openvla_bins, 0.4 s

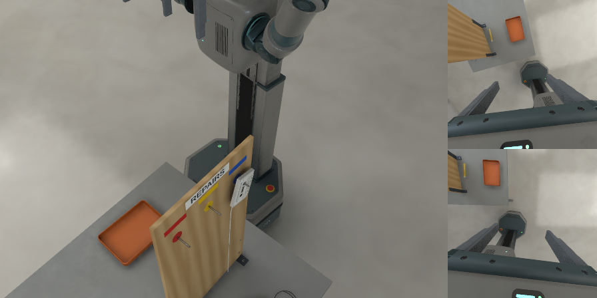R -340 -497 1337, -1 64 77, -68 -57 47, 128. L -108 -343 1167, -1 64 77, -68 -57 46, 128. Base. Camera 1423, 1 -64 -77

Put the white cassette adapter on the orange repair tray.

130 130 126 128 128 128 255 130 130 127 128 128 128 255 128 128 128
